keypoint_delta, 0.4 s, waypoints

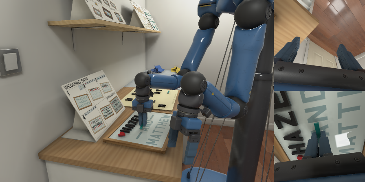R 23 415 838, 0 100 1, 94 0 -34, 9. L 131 354 508, -17 98 -12, 30 -7 -95, 94. Base. Camera 463, -1 28 96, 100 2 0

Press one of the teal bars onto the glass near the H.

R479506443508501498491501503 L500500500 B500500500
